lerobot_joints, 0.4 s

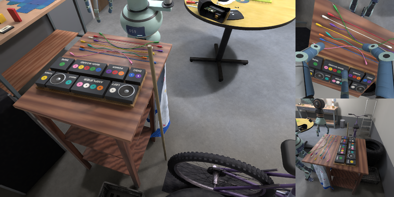R joints 2 4 102 -6 67 -79, 409 -39 1079, -4 -10 -99, 18 98 -11, 100, tips 0 -62 147, 48 28 147, -48 28 147. Torso joints 245. Base. Camera 1195 456 1478, -60 -21 -77, -27 96 -5
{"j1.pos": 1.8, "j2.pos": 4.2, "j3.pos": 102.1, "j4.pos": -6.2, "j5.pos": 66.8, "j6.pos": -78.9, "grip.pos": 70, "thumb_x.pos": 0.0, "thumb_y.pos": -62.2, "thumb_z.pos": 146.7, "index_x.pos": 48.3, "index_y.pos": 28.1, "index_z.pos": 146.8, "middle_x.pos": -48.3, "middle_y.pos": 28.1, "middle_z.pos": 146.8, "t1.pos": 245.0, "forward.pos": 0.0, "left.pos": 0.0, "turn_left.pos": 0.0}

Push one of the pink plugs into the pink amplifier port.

{"j1.pos": 8.4, "j2.pos": 14.9, "j3.pos": 96.1, "j4.pos": -8.9, "j5.pos": 61.9, "j6.pos": -79.6, "grip.pos": 48, "thumb_x.pos": 0.0, "thumb_y.pos": -48.5, "thumb_z.pos": 146.8, "index_x.pos": 32.4, "index_y.pos": 18.6, "index_z.pos": 146.8, "middle_x.pos": -32.4, "middle_y.pos": 18.5, "middle_z.pos": 146.8, "t1.pos": 244.9, "forward.pos": -0.1, "left.pos": 0.1, "turn_left.pos": 0.0}
